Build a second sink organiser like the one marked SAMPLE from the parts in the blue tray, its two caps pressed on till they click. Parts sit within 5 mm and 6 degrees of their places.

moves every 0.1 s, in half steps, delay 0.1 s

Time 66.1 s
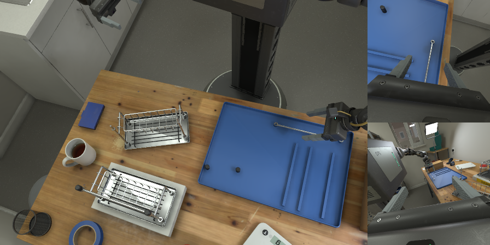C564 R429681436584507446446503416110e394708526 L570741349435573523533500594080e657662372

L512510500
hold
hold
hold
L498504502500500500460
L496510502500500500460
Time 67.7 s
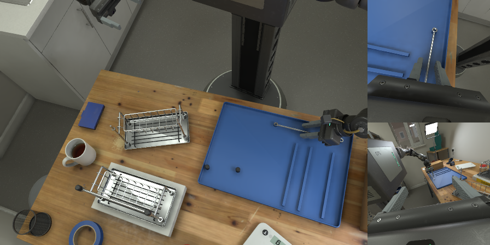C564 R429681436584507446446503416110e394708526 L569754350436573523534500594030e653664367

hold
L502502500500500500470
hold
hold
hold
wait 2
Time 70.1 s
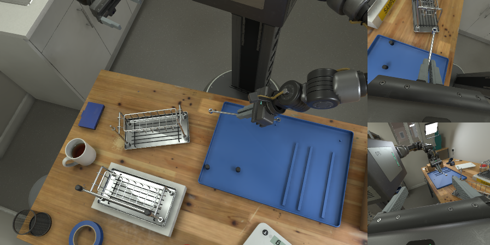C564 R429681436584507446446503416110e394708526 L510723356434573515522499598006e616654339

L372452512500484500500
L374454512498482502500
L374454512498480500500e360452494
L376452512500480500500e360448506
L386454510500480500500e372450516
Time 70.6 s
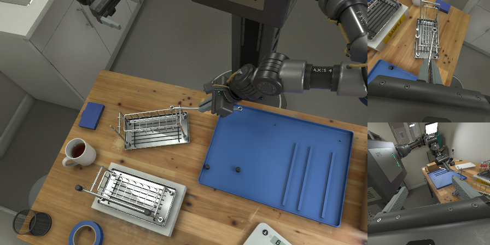C564 R429681436584507446446503416110e393708526 L480712359432573505507500600006e583645333

L410468507500482502500e404466517
L436478505498486502500e428478517
L468492500
L490496500500496500500
hold
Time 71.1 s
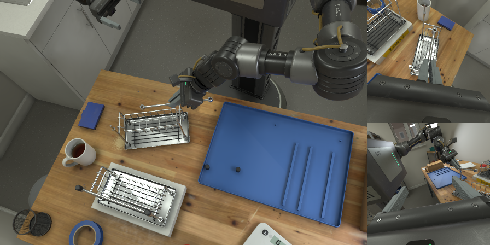C564 R428681436584507446446503416110e394708526 L459705361432573496495500600006e561637336

hold
hold
L482500492
L460500485
L436500475
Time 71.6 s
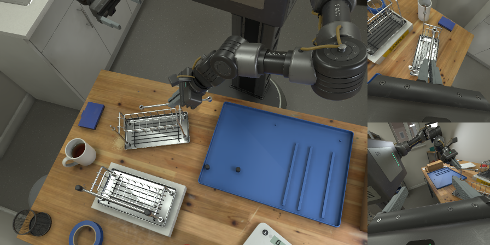C564 R429681436584507446446503416110e394708526 L459705360432573496494500600006e560637336

L422500469
L413500467
L413498467
L428498471
L444498477
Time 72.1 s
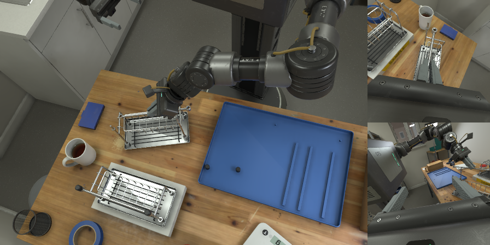C564 R429681436584507446446503416110e394708526 L440706353432574497494499600006e546640340

L468498486
hold
hold
hold
hold
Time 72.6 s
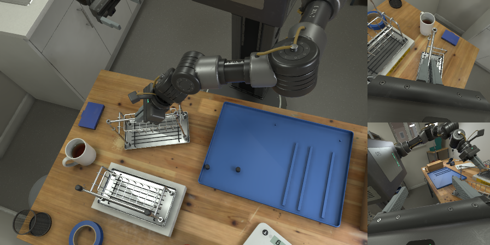C564 R429681436584507446446503416110e394708526 L433705350432573496494500600006e540641342

L500502494
L500504490
L502506488
L502506490
L502508494
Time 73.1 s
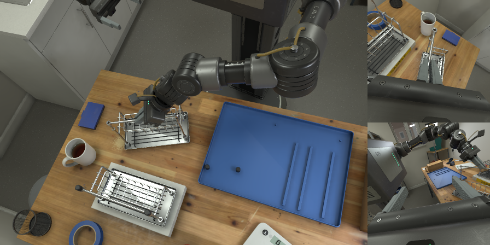C564 R429681436584507446446503416110e394708526 L433706349432573496494500600006e540641342

L502510498
L502514500
L500516502
L500516500
L500516500
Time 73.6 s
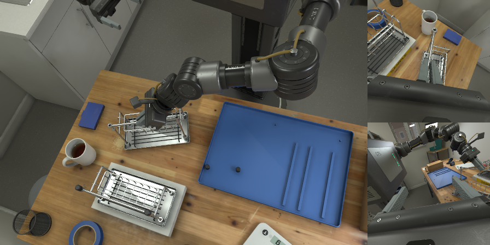C564 R429681436584507446446503416110e394708526 L433709348432573496494500600006e540644342

L502516500
L502516500
L502514500
L502510500
hold
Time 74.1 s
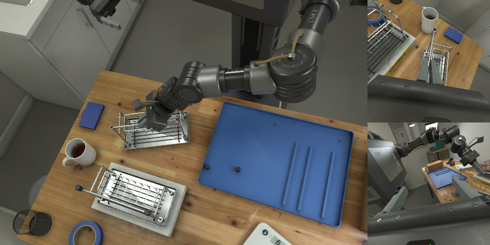C564 R429681436584507446446503416110e394708526 L433713348432573496494500600006e540646341

hold
L500500500
Le496494502
hold
hold
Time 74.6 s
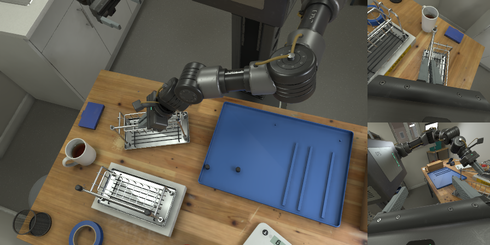C564 R429681436584507446446503416110e394708526 L433714348432573496494500600006e540646341

hold
L500500500500502500528
hold
hold
hold
hold
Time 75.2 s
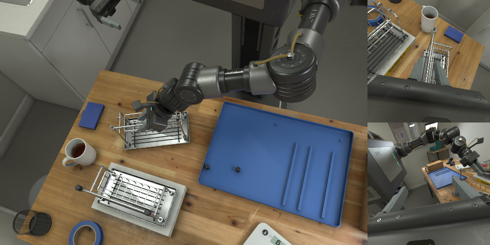C564 R429681436584507446446503416110e394708526 L433714348432573497495500600034e540646341

hold
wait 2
L508476500
L520454498
L542444483498500504500
L568458467500502506500
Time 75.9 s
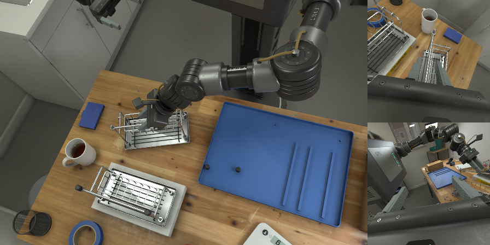C564 R428681436584507446446503416110e394708526 L435708347432573497495500600034e542643341

L595482449500504508500
L615504438500504508500
L625528438500504506500e636524470
L625540444500504506500
L623548450500504506500
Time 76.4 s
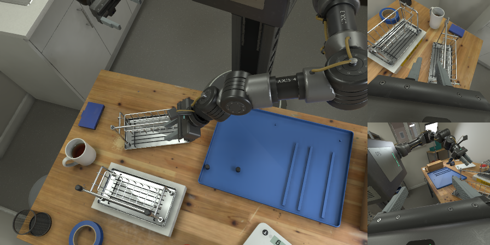C564 R429681436584507446446503416110e394708526 L460708335428569498497500600034e567644334

L623554454500504506500
L621560456
L621568458502502504500e616542512
Re500500498 L619570462
L615572464500500504500
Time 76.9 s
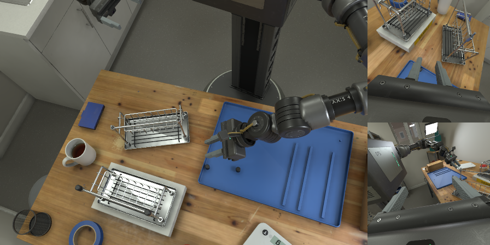C564 R429680436584507446446503416110e394708526 L489721325425566500500500600034e597654333

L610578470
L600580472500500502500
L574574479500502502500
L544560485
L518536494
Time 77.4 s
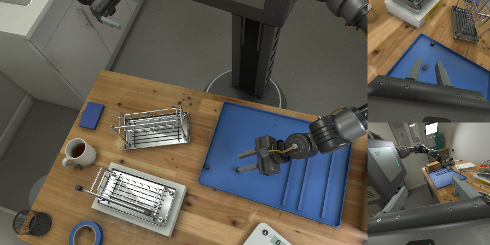C564 R429680436584507446446503416110e394708526 L512739318423564500500500600034e617664339

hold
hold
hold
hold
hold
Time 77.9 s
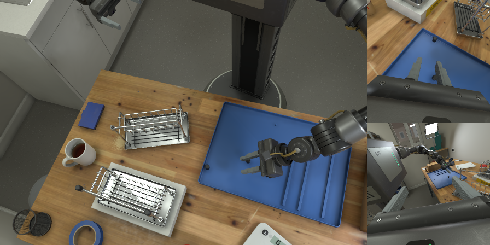C564 R429681436584507446446503416110e394708526 L513743318423564500501500600034e618667340

hold
L520500518
L543500533e542494519
L555500541e552492525
L545498537e542492521
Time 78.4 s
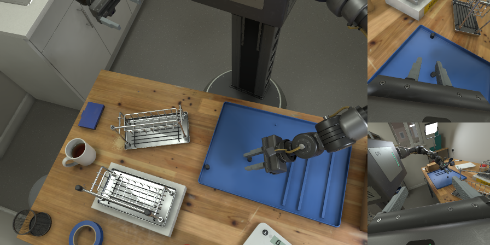C564 R428681436584507446446503416110e394708526 L518743322424564500500500600034e621667342

L526500524
hold
hold
hold
hold
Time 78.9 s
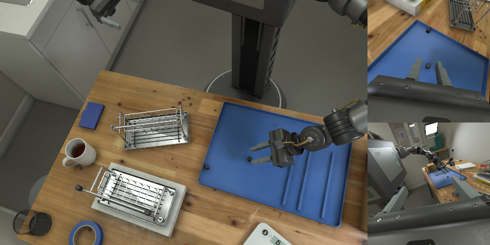C564 R428681436584507446446503416110e394708526 L523743326423564500501500600034e627665345

L498516504
L494534506500498500500
L488550506
L486548504
L486540502
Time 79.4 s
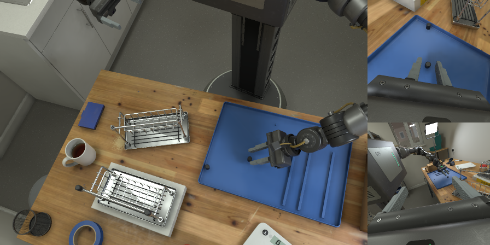C564 R429681436584507446446503416110e394708526 L521749327423564500500500600034e625668344

L490528500
hold
hold
L500500500
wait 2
L500500502500500500466
hold
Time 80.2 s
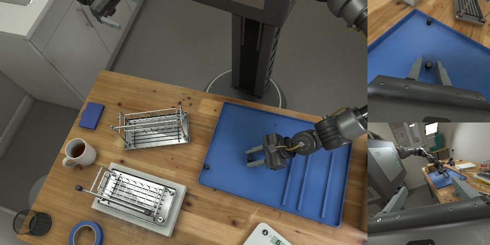C564 R429681436584507446446503416110e394708526 L519754327423564500500500600034e622672343

hold
hold
hold
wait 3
L498474500
L492448502
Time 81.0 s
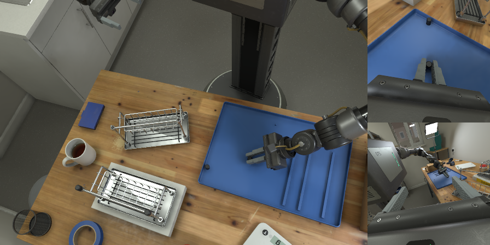C564 R429681436584507446446503416110e394708526 L519754327423564500500500600015e622672343

L468420510500502500500
L442410525502506502500e476460484
L420408533502510502500e454452475
L409408537500512500500e438456471
Re500496502 L405412541500514500500e430456471
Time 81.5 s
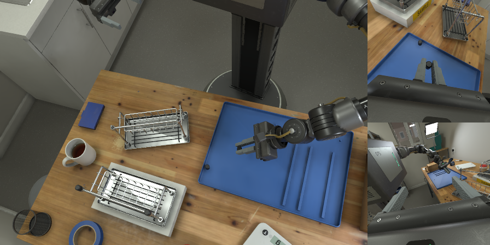C564 R429681436584507446446503416110e394708526 L508735331423564503504499600015e619664340

Re500500502 L407412541500516500500e424454473
L407414543500518500500e420450475
Re500504498 L407412543500520500500e414448481
L411416543500520500500e412444487
L419426541500520500500e416448493
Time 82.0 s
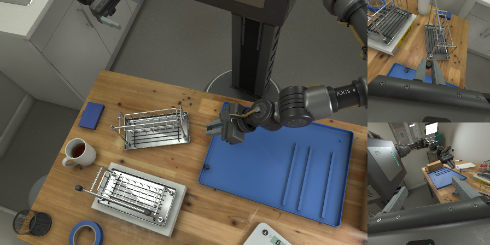C564 R429681436584507446446503416110e394707527 L485714341424564514518499598015e600652334

L430440533498518500500e432462495
L448462525500514500500e448480497
L472482514
L490494504500502500500
hold
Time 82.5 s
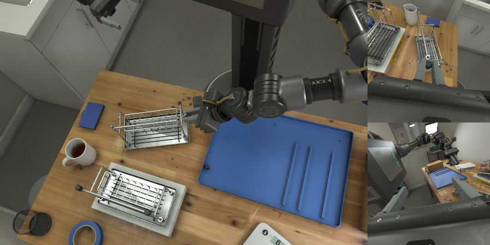C564 R429681436584507446446503416110e394708526 L472703348427564522529499596015e585644333

L502500500
hold
L492500504
L476502508
L464506511
L462506511
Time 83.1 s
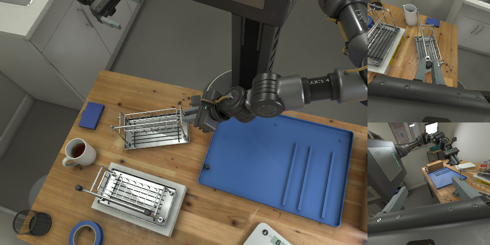C564 R429681436584507446446503416110e394708526 L471703348427564522529500596015e583644333

L468506508
L476506508
L486506504
L494504502
L498508500
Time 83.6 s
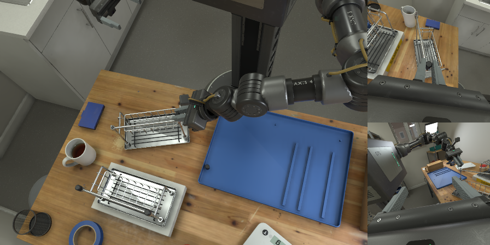C564 R429681436584507446446503416110e394708526 L463705350427564522529500596015e576646333

L500514500
L502520500
L502518500
L500516500
L500516500
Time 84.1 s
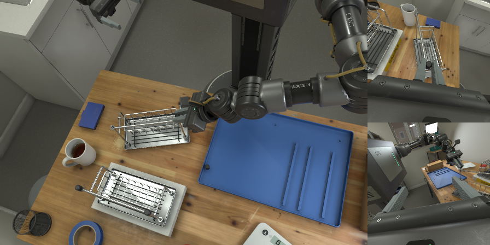C564 R429681436584507446446503416110e394708526 L463708350427564522529500596015e576648332

L500516500
L500516500
L502518500
hold
hold
